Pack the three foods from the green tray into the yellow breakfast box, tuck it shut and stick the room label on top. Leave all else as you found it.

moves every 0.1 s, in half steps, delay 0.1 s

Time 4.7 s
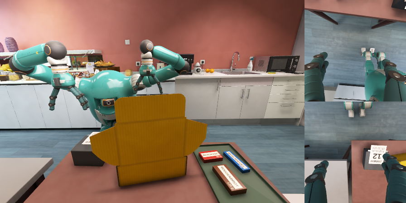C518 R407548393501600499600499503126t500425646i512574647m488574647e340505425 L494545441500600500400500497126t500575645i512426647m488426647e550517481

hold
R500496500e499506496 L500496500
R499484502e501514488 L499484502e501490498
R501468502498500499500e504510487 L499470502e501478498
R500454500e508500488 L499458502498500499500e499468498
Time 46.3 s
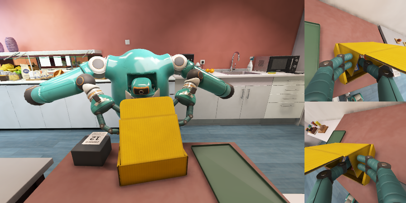C518 R468560362561565456422541453014t500483646i512513646m488514646e362540408 L524561372456565438411459520015t500517646i512485647m488484647e607550446

R500502500 L500504498m500499500
Ri500501501 Lm500501500
Rm500499500
hold
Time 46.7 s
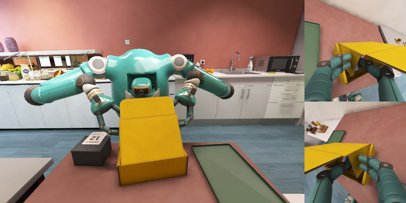C518 R468560362561565456422541453017t500483646i512517647m488517647e363540408 L524561372456565438411459520018t500518646i512483646m488483646e607550446

hold
R494496520502500500500t500495500i500504500m500504500 L500498518
R490492540504500498500 L500494534502500500500t500504499i500496500m500496500
R490490536514502490500 L506488532508500502500
R490492518524504480500 L516486520514500506500t500503500i500497501
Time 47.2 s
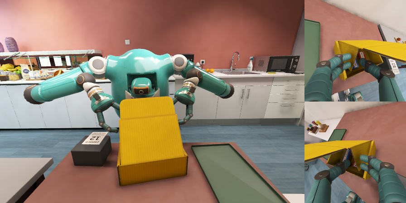C518 R467559367562566457422544455024t500479646i512520647m488520647e361539410 L524560376456566439411458519021t500520645i512481646m488481646e608550447

R488492506526504478500 L532486502518502506500
R488490504526504478500 L542486488520502506500
R488488504528504476500 L542486472518502508500
R488490504528504476500 L538490460516502508500
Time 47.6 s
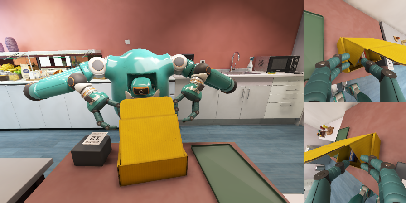C518 R465557369571562468430564468026t500478646i512521647m488521647e356536416 L531557376452571449413452514026t500522646i512479647m488479646e612543450

R488490502528504478500 L524496450516502506500
R488488500528504478500 L510500442516500506500
R488488500526504476500 L492508434516500506500
R488488500526504476500 L476512428516502506500
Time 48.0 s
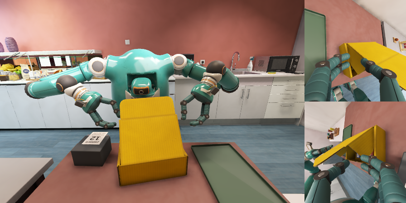C518 R462554370581555478442580485026t500478646i512521647m488521647e352535421 L535556365448574458417446508026t500522646i512479647m488479646e611540444

R490488500528504478500 L462516430516502506500
R492488500528504478500 L454520432516500506500
R494486500526504476500 L448526436516500504500
R494486500528504476500 L444530440516502504500
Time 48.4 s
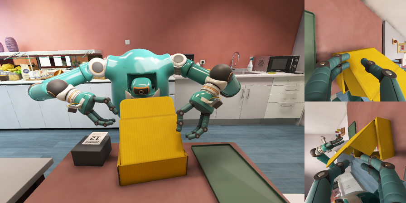C518 R460551370589544485457590504026t500478646i512521647m488521647e352539426 L527560350443576468420441502026t500522646i512479647m488479646e601542428

R496486498528502478500 L440534446516502506500
R500486498526502478500 L438536452516500506500
R504484498526504478500 L438538456516500506500
R504484498528504478500 L436540460516500506500
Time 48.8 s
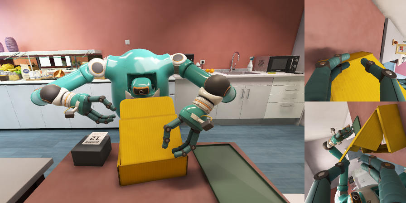C518 R460548370595530491473593524026t500478646i512521647m488521647e353545428 L513568339439577479422437495026t500522646i512479647m488479646e587543414

R506484498528504478500 L434542468516500506500
R508484498528504476500 L434542476516500506500
R508484498526504476500 L444538490514500506500
R508484500526504478500 L456530502514500506500
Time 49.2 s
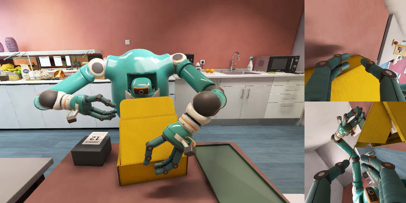C518 R461544369599515493490589544026t500478646i512521647m488521647e356551429 L499577332435576489425434488026t500522646i512479647m488479646e572544405

R508484500528504478500 L472518514510500504500
R508486500526504480500 L484508522506500502500
R506492500514504488500 L494504516
hold
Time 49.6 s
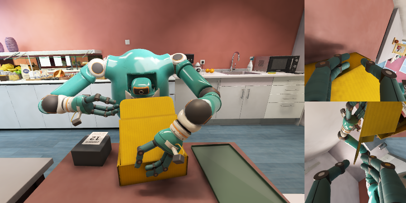C518 R463540369600501492504580560026t500478646i512521647m488521647e359557431 L494581336433574494427433483026t500522646i512479647m488479646e567546404

R500500500500500498500
hold
hold
hold
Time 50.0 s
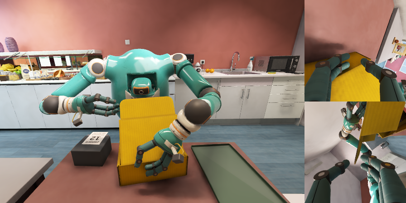C518 R463540369600500491505580560026t500478646i512521647m488521647e359558432 L494581336433574494427433483026t500522646i512479647m488479646e567546404

hold
L500500502
R502498500 L500498502
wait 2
Lm500500501
hold
R510502504
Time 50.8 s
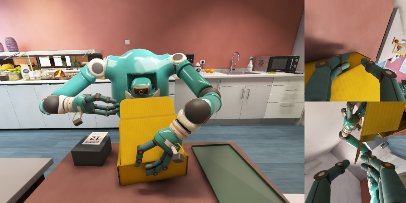C518 R463540369600500491505580560026t500478646i512521647m488521647e359558431 L494580336433574494427433484026t500522646i512479647m488479647e567546404

R530502510
R542500512t500506500i500494500m500494500
R542500510
R532500506t500506500i500494500m500494500 Lm500500499
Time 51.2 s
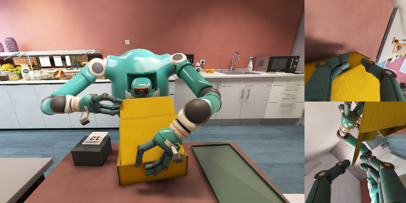C518 R470540371600500492505580560020t500481646i512518647m488518647e360558429 L494580336433574494427433484026t500522646i512479647m488479647e567546404

R516500506t500506500i500494500m500493500
R504502506498500502500t500505500i500494500m500494500 Lm500500499
R498502506t500500499i500494500m500493500
R498502506496500500500t500499499i500494499m500493499
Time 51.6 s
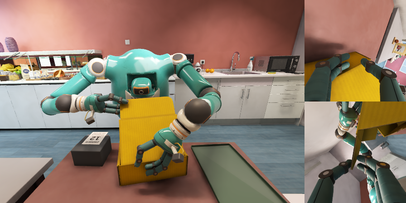C518 R473540372600500491505580560008t500486646i512511647m488511647e361558427 L494580336433574494427433484026t500522646i512479647m488479646e567546404

R498504506496500500500i500494499m500494499
R498506508492500500500t500507498i500497498m500497498
R496508510482500502500t500513496i500495497m500495497
R496510512472500502500t500517493i500492495m500492495
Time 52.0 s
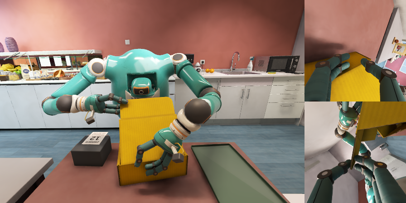C518 R472541374600500491505583555002t500486645i512506646m488504646e361558429 L494580336433574494427433483026t500522646i512479647m488479646e567546404

R498512512468500502500t500514494i500489495
R498514510466500502500t500513494i500486494m500493497
R496516510466500504500t500515493i500485493m500493497
R496516510466498504500
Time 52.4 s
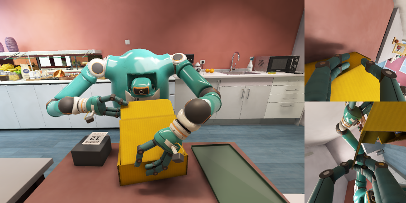C518 R472544376600500491503594534000t500489645i512508646m488501644e363563433 L494580336433574494427433483026t500522646i512479647m488479646e567546404

R496516508464500502500
R498516506464500502500m500495498
R498518504464500506500
R498518504466500508500
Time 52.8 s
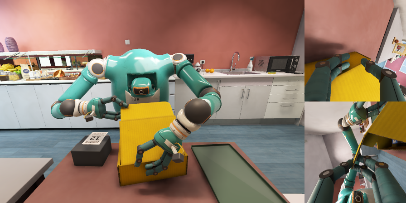C518 R471548378600501492500600506000t500488645i512509646m488500644e366568438 L494580336433574494427433484026t500522646i512479647m488479646e567546404

R498518502466500508500i500483492m500497498
R498518500464502508500
R498520500464504508500 Lm500500501
R498518498464504508500
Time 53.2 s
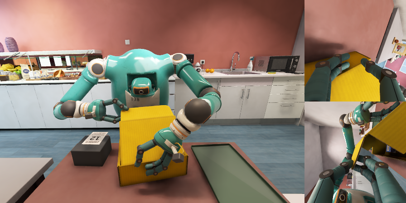C518 R471552379599504490494598483000t500489645i512509647m488500644e367569440 L494580336433574494427433484026t500522646i512479647m488479646e567546404

R498518496464504510500
R500518496464502512500
R500518496466502512500i500482491m500497499
R500518494466502512500
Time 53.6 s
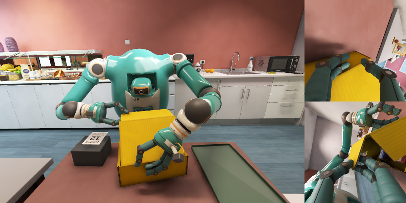C518 R471555379599509487487590459000t500489645i512509647m488501644e368571443 L494580336433574494427433484026t500522646i512479647m488479647e567546404

R500516492464502512500
R500516490464500514500
R500516490466498514500
R500514490466498514500 Lm500501499
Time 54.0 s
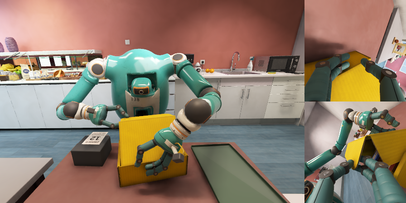C518 R471559378598514484479575437000t500489644i512509647m488501644e368572443 L494580336433574494427433484026t500522646i512479647m488479647e567546404

R502514488466498514500
R502512488466496516500t500514494i500481490m500495498
R502512486466496516500
R502508490472496512500
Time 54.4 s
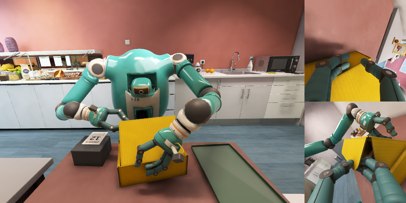C518 R471562375596521483474555420000t500489644i512509647m488502645e368571441 L494580336433574494427434484026t500522646i512479647m488479646e567546404

hold
R500500498496500502500
hold
hold
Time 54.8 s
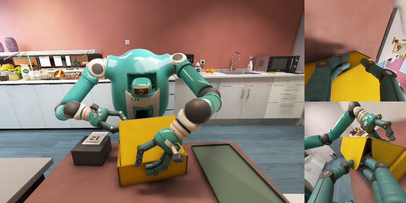C518 R471563374596523482473546416000t500489645i512509647m488502645e368571440 L494580336433574494427433484026t500522646i512479647m488479646e567546404

R500498504506502496500
R498494506514504492500
R498490508524504490500
R500488510530504488500
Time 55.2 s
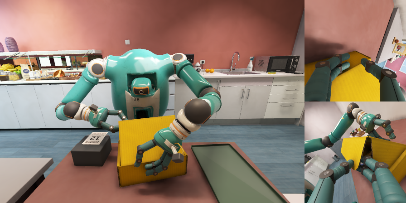C518 R471562375596520482473554420000t500489645i512509647m488502645e368571441 L493580336433574494427433484025t500522646i512479647m488480646e567546404

R500486510532504486500 Lm500500501
R500486510532504486500t500510496i500485493m500495498 Lm500499501
R500484508534504486500t500503499i500495498m500498499
R500484508534502486500t500499500i500501500m500501500
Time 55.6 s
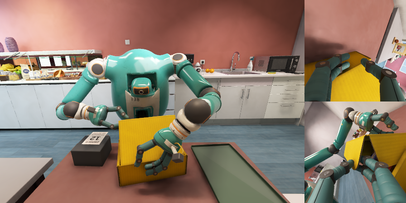C518 R471559377598515484478574437000t500490644i512509647m488502645e368571443 L493580336433574494427433484026t500522646i512479647m488479647e567546404

R500486504532500488500t500498500i500502500m500502500
R500488502528500490500t500497500i500503500m500503500
R500486500528500490500t500496500i500504500m500505500
R500486500528500490500t500486500i500512500m500517501
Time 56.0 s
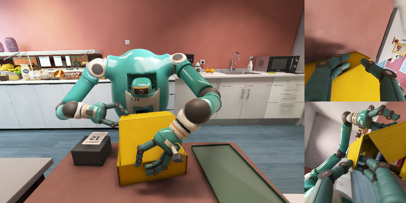C518 R471556378599509486485589456005t500486645i512512647m488505645e368571443 L494580336433574494427433483026t500522646i512479647m488479647e567546404

R498486498528498490500t500485500m500516501
R496486496526498492500t500490500m500513501
R492484496526498492500t500500501
R488484494526498494500t500499500i500505499m500507500
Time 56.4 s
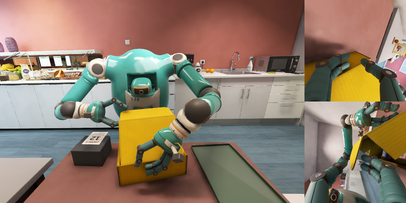C518 R470553378599505489492597476032t500472645i512523647m488521646e367570441 L494580336433574494427433483026t500522646i512479647m488479647e567546404

R476490494520498496500t500490500i500513499m500514500
R466494494514498500500t500485500i500516500m500517500
R470490494520500502500
R480482494528500504500
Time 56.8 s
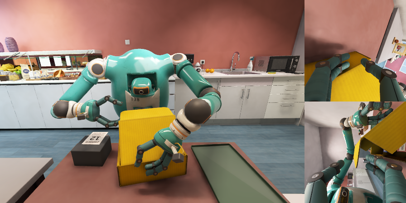C518 R464550377599505491494599490056t500463646i512536647m488535647e365568441 L494580336433574494427433483026t500522646i512479647m488479647e567546404

R488478494534498504500
R492474494536498504500
R498472494536500504500
R504472494534500506500
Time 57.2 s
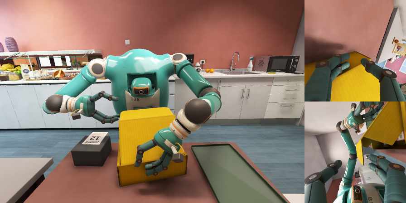C518 R462545375599510494491598516064t500459646i512539647m488540646e359560437 L494580336433574494427433483026t500522646i512479647m488479647e567546404

R508472492534498506500
R510472490536498504500
R514474490536500504500
R518478490534500504500
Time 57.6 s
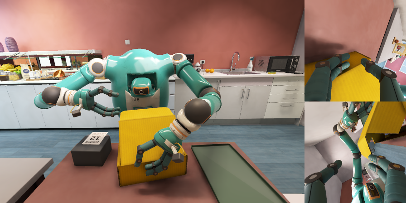C518 R464539374599515498487590541064t500459646i512539647m488540646e356551429 L494580336433574494427433483026t500522646i512479647m488479647e567546404

R522484492534498504500
R524490494536498506500
R526494494536498506500
R528500494534500504500
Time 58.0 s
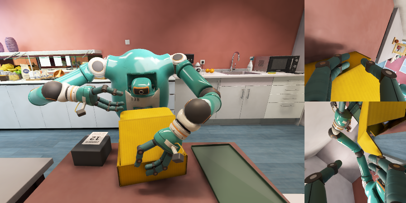C518 R469536372598518504483576563064t500459646i512539647m488540646e357544420 L494580336433574494427434483026t500522646i512479647m488479647e567546404

R530504496534500504500
R530504496536498504500
R530504494536498504500
R528506496532500506500
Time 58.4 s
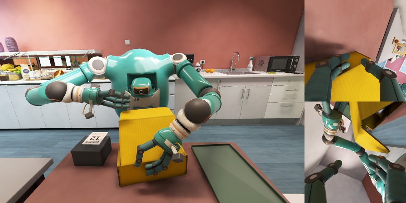C518 R475537371598519510481555581064t500459646i512539647m488540646e360541412 L494580336433574494427434483026t500522646i512479647m488479647e567546404

R516504498518500504500
hold
R500500500
R500500500500500500500
R500504500
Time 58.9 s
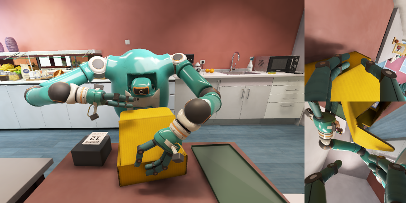C518 R478537371597520513479545587064t500459646i512539647m488540646e363540408 L494580336433574494427433483026t500522646i512479647m488479647e567546404

R496516508500498500500
R492532516500496500500
R492544522
R494552524
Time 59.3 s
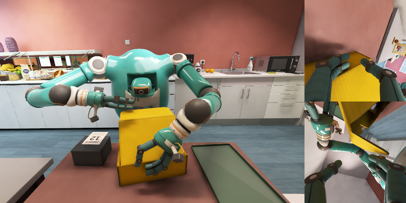C518 R478541373597520514478545586064t500459646i512539647m488540646e362542410 L494580336433574494427433483026t500522646i512479647m488479647e567546404

R496558520498498500500
R498558512496498500500
R502550498486498500500i500502500
R506538488476496502500
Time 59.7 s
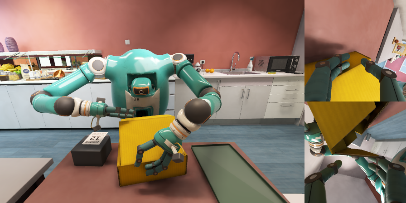C518 R477553377597520515477546586063t500459646i512539647m488540646e362548415 L494580336433574494427433483026t500522646i512479647m488479647e567546404

R508524484472500512500
R512512488474506522500
R514504490476508528500
R514504492478508532500t500504500i500496500m500496500
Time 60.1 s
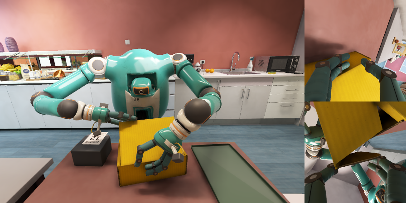C518 R478559374595530510473559576065t500459646i512541647m488540646e363546412 L494580336433574494427433483026t500522646i512479647m488479647e567546404

R512506492478508532500t500505500i500495500m500495500
R512510492480508532500t500505500i500490500m500495500
R512514494482506534500t500499500i500495500m500495500 Lm500500499
R510518496484506534500t500499500i500495500
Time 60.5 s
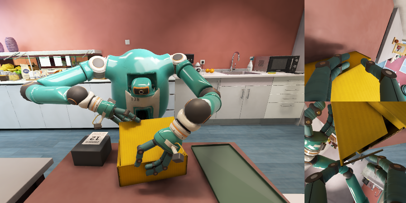C518 R481560373585552498463563568060t500461646i512541647m488536646e363533404 L494580336433574494427433484026t500522646i512479647m488479647e567546404

R510518496484506534500i500495499
R510516494484506530500
R506510496488504518500i500495500
Rt500501500i500499500
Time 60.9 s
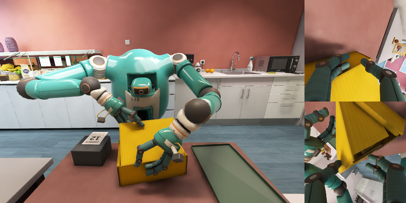C518 R483564372570570488451560563060t500458646i512538647m488533647e369529396 L494580336433574494427433484026t500522646i512479647m488479646e567546404

Rt500508499i500495499m500495499
Rt500515498i500490498m500490498
Rt500520496i500486497m500487497
R500504500t500516497i500486498 Lm500500501
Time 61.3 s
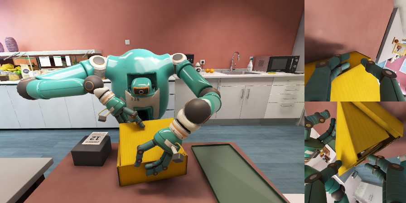C518 R484565372568572486450560562050t500464645i512535646m488526645e370529395 L494580336433574494427433484026t500522646i512479647m488479646e567546404

R498510504t500514497i500483497m500491498
R498516508t500507499i500489499m500496500
R498518512502500500500t500503500i500494500m500499501
R498518514512506500500t500499500i500501500m500502501
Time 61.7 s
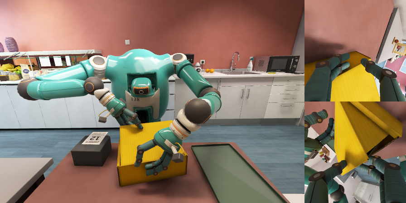C518 R483566372568572486450560562033t500472644i512527646m488517643e370530395 L494580336433574494427433484026t500522646i512479647m488479647e567546404

R500516514522514500500i500502500m500502500
R502514514528518502500t500499500i500503500m500503500
R502516516530516502500t500501500i500502500m500501500e506504496
R502518514528514500500t500501500i500503500m500502500
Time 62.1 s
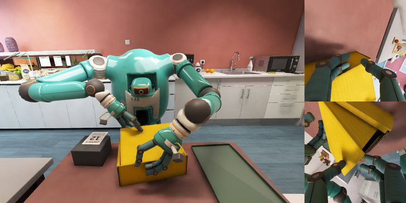C518 R483570375567574490456551574038t500469644i512530646m488519644e371532396 L494580336433574494427433484026t500522646i512479647m488479647e567546404

R502522514524514500500t500497500i500505500m500505500
R502530514i500503500
R500536510i500501500
R500538506502500500500
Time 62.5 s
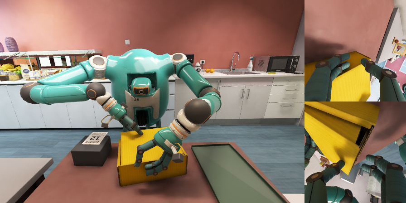C518 R483574378566575495463538585046t500466644i512534646m488523644e371534396 L494580336433574494427433483026t500522646i512479647m488479647e567546405

R500536504
R500532502
R500526502
Rt500501499
